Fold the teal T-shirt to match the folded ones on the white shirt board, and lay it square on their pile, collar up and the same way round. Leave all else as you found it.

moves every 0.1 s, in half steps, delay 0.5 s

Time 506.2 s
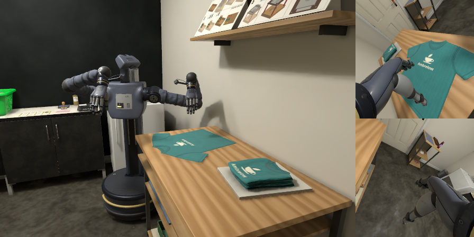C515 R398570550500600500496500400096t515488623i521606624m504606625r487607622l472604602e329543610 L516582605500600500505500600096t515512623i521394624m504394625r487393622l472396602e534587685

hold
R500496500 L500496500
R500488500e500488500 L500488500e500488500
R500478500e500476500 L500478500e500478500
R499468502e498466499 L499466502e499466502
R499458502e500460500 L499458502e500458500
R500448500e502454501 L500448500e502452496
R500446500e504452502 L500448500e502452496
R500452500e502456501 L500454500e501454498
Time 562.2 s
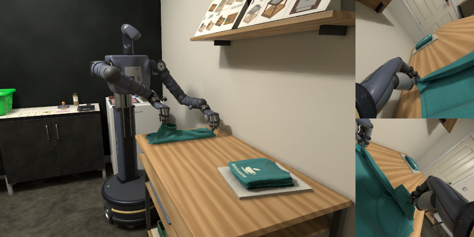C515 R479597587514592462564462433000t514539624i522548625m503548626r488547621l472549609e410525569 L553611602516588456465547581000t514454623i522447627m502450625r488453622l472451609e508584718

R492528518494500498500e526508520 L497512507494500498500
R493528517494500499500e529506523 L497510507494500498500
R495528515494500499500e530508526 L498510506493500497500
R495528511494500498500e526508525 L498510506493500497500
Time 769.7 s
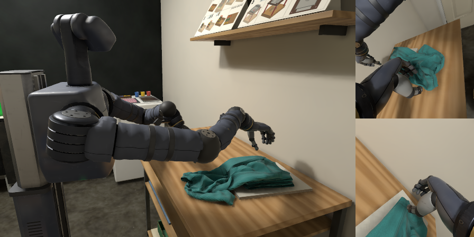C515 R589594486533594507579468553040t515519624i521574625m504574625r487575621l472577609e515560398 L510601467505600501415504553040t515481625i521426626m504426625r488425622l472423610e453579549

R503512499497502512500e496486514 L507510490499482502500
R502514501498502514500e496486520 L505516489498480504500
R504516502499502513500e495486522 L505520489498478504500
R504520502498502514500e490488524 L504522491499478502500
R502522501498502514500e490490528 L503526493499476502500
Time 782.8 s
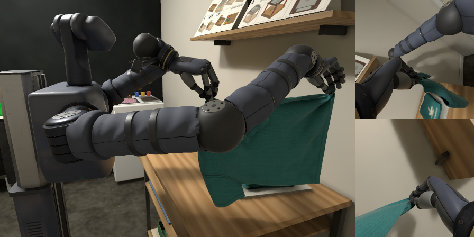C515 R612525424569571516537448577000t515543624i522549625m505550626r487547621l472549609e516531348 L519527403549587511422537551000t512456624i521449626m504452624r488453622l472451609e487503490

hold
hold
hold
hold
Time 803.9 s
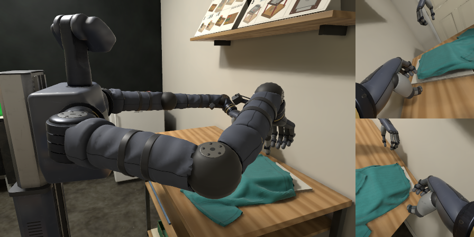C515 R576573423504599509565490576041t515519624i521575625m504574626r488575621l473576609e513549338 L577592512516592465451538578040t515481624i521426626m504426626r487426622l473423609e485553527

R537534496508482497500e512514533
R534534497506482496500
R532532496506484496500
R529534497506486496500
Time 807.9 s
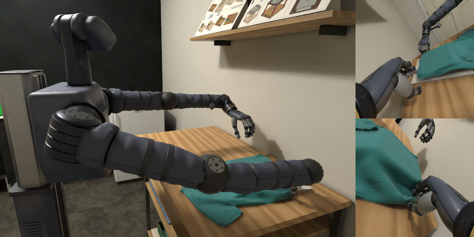C515 R601619435525593527506471595029t515525624i521569625m504569626r488570621l473572609e517569375 L577593512516592465451538578040t515481624i521426626m504426626r487426622l473423609e485553527

R501502498t500505500r500496500l500495500
Ri500496500m500494500r500496500l500495500
R501500498t500505500i500496500m500494500r500496500l500495500
R501500498i500495500m500494500r500496500l500495500
R502502496t500504500m500494500r500496500l500495500
Rt500504500i500495500m500494500r500496500l500495500
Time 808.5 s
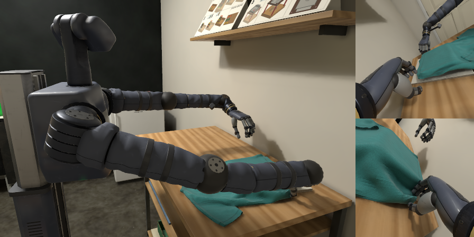C515 R601619435525593527506471595023t515528624i521567625m504565626r488568621l472569609e517569376 L577593512516592465451538578040t515481624i521426626m504426626r487426622l473423609e485553527

R500502496t499505500i500495500m500494500r500496500l500495500
Rt499505500i500495500m500494500r500496500l500495500
R501504498t500505500i500494500m500494500r500496500l500495500
Rt500505500i500493500m500494500r500496500l500495500
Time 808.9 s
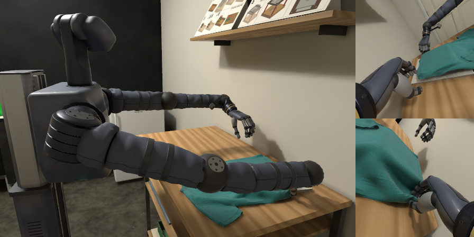C515 R601619435525593527506471595012t516533624i521562625m504557626r488562621l472562609e517569376 L577592512516592465451538578040t515481624i521426626m504426626r487426622l473423609e485553527

Rt500505500i500492499m500495499r500496500l500495500
Rt500507499i500491498r500496500l501495500
Rt500508499i500495498r500496500l501496500
Rt501512496i500493498m500495498r500492500
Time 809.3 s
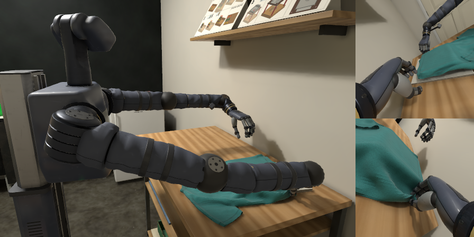C515 R601619435525593527506470595002t515538625i521559626m504551626r488558621l472556609e517569376 L576592512516592465451538578040t515481624i521426626m504426626r487426622l473423609e485553527

Rt503527488i499485494m501491495
Rt505539478i498477489m501487493
R500496500t505542476i497475488m502488493
R500492500500502500500t505540476m501488493
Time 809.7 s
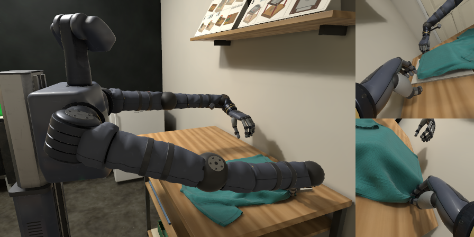C515 R601620434525593527506471595000t515539626i521553626m504549627r488553621l472550609e517569377 L577593512516592465451538578040t515481624i521426626m504426626r487426622l473423609e485553527

R501486498500504500500
R502484494500506500500
R503480493500506500500
R503480493501506498500e501498472
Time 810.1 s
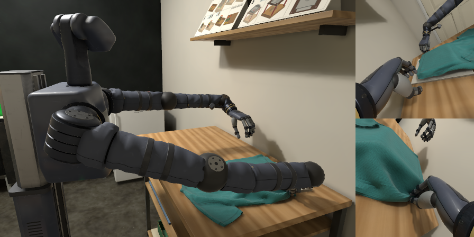C515 R601620434525593527506471595000t515542625i521553626m505547626r488547621l473549609e517569376 L577593512516592465451538578040t515481624i521426626m504426626r487426622l473423609e485553527

R505480493503506499500e500494474
R506480492502508501500
R506480492502508501500
R507482490502508501500
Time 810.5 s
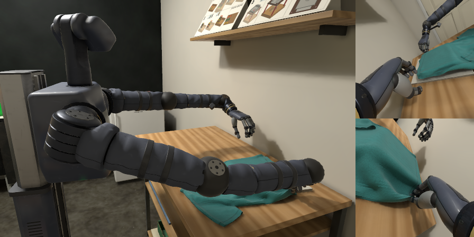C515 R602616433526593526510471595000t514543624i521554627m503546625r488547621l473549609e517570372 L577592512516592465451538578040t515481624i521426626m504426626r487426622l473423609e485553527

R507484488502508501500
R507486490502508501500
R506490492500508500500
R504492491501506498500
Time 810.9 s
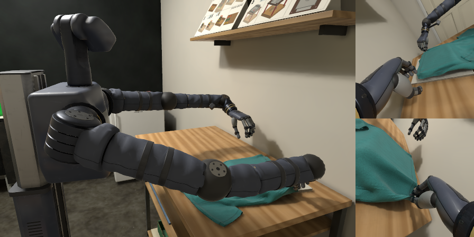C515 R603612432527593525515470594000t514543624i521554627m503546625r488547621l473549609e517569367 L577593512516592465451538578040t515481624i521426626m504426626r487426622l473423609e485553527

R504494491501504498500
hold
hold
hold
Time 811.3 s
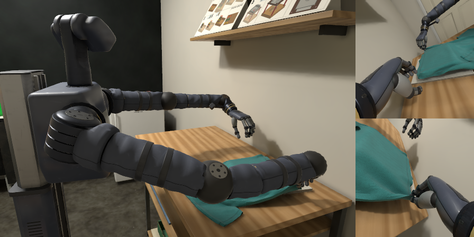C515 R604609430528593525521469593000t514543624i521554627m503546625r488547621l473549609e517568364 L577592512516592465451538578040t515481624i521426626m504426626r487426622l473423609e485553527

hold
hold
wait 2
R502498496500502500500
R501498492
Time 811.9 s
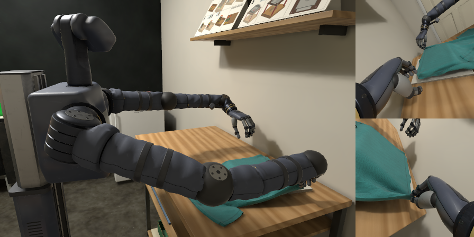C515 R605609429529592524522469592000t514543624i521554627m503546625r488547621l473549609e516568362 L577593512516592465451538578040t515481624i521426626m504426626r487426622l473423609e485553527

R503500488498504499500
R504500486499506497500
R505500485499506497500
R503500484499506497500
R505498485499506497500
R505498483499508497500
R506498481499508497500
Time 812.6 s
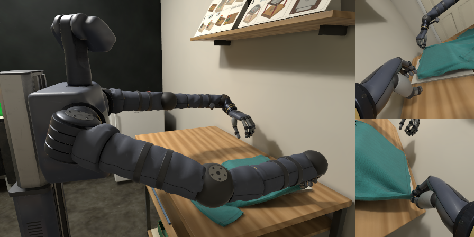C515 R606608427531592523525469592000t514543624i521554627m503546625r488547621l473549609e516568360 L577593512516592465451538578040t515481624i521426626m504426626r487426622l473423609e485553527

R504500480499506497500
R503500482499506497500
R505500485499506497500
R505500485498506499500
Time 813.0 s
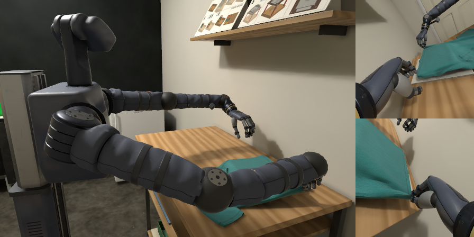C515 R607608423534592520528469591000t514544624i521554627m503546625r488547621l473549609e515569357 L577593512516592465451538578040t515481624i521426626m504426626r487426622l473423609e485553527

R504500486498506499500
R503498488499506497500
R502498490
R501500494
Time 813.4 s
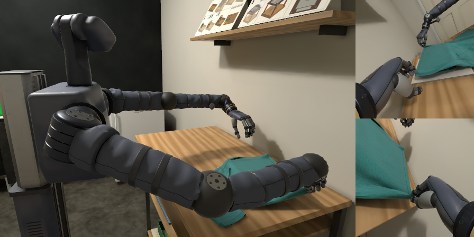C515 R608608419536591518533470589000t514544624i521554627m503547625r488547621l473549609e514569353 L577593512516592465451538578040t515481624i521426626m504426626r487426622l473423609e485553527

hold
hold
hold
hold
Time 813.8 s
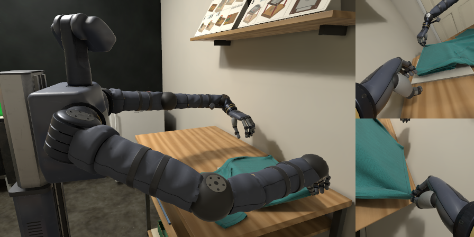C515 R609608416538591516535470589000t514544624i521554627m503547625r488547621l473549609e514569351 L577593512516592465451538578040t515481624i521426626m504426626r487426622l473423609e485553527

hold
hold
hold
Rt506537478
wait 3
L505500493503498499500t500494500i500506500m500506500r500506500l500505500
L511500490505496498500
L513500486507496499500t500494500i500506500m500506500r500506500l500505500
L515498485507494499500t500495500i500504500m500504500r500504500l500505500
L517498481508494497500t501492498i500506498m500503499
L517500481510494498500t500498500i500501500m500502500
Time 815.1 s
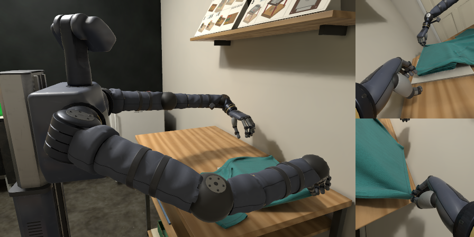C515 R609608416538591516535470589000t514544624i521554627m503547625r488547621l473549609e514569351 L577593512516592466450538578039t515481624i521426626m504426626r487426622l473423609e485553528

L520502480510492498500
L520502478512492497500
L521502476512492497500
L521502476512492497500e502486494
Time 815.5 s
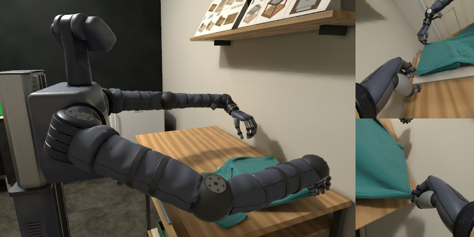C515 R609608416538591516535470589000t514544624i521554627m503547625r488547621l473549609e514569351 L580593509518594471448534578025t515473624i521434626m504433626r487433622l472430609e485552528

L520504474512490497500e506484496
L520504474512490497500
L520506474514490497500
L520506474514490497500
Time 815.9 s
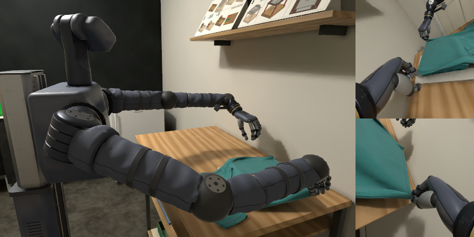C515 R609608416538591516535470589000t514544624i521554627m503547625r488547621l473549609e514569351 L584593505521596480444529578023t515472624i521434626m504434626r487434622l472432609e485551528

L519506476512490497500
L517508475512490497500
R500498500 L517510475512488498500
L517512475512488498500
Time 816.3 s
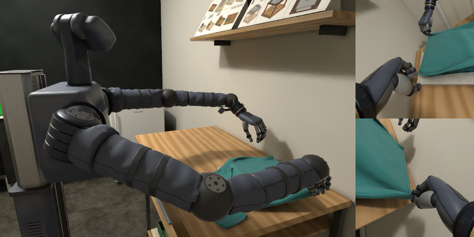C515 R609608416538591516535470589000t514544624i521554627m503547625r488547621l473549609e514569351 L589594500524597490439523576023t515472624i521434626m504434626r487434622l472432609e487548526

L517514477512488498500
L513516480512490498500
L510516482510492498500
L508516486508492497500
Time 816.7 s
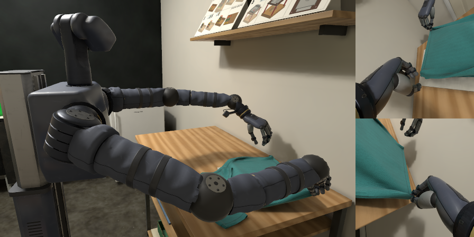C515 R609608416538591516535470589000t514544624i521554627m503547625r488547621l473549609e514569351 L593596495526597502434517573023t515472624i521434626m504434626r487434622l472432609e489546522

L507520490507494499500
L505526493506498502500
L502528494504500502500
L502524496504500500500
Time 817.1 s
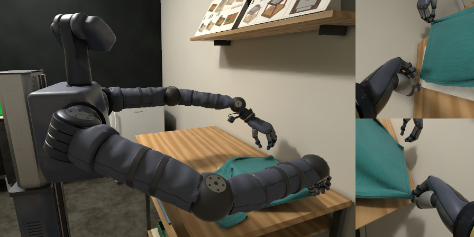C515 R609608416538591516535470589000t514544624i521554627m503547625r488547621l473549609e514569351 L596599491526596512428511569023t515472624i521434626m504434626r487434622l472432609e491545518

L501514498
hold
L500500500
hold
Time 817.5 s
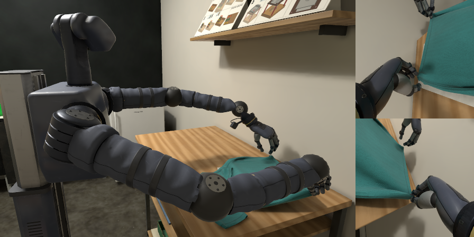C515 R609608416538591516535470589000t514544624i521554627m503547625r488547621l473549609e514569351 L598604489526595517426508567023t515472624i521434626m504434626r487434622l472432609e493547514

hold
L498502499
L496504498
L496506498
L496506498e499494502
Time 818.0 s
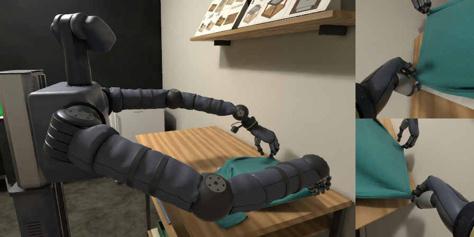C515 R609608416538591516535470589000t514544624i521554627m503547625r488547621l473549609e514569351 L598607488526595518426507567023t515472624i521434626m504434626r487434622l472432609e493548513

hold
hold
hold
hold
hold
